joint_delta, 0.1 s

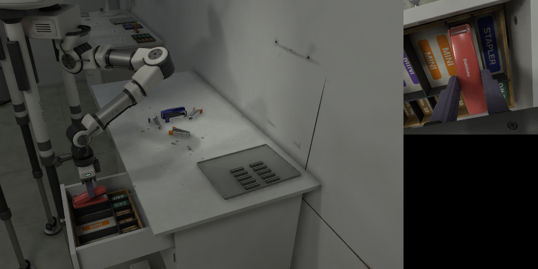R joints 13 96 116 125 100 65 13, 362 -351 123, 0 1 -100, -47 88 1, 29. Torso joints 607. Base. Camera 843 -1331 942, -8 86 -50, 100 9 0

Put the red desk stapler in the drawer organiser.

R508477527484531487493491 B500500500
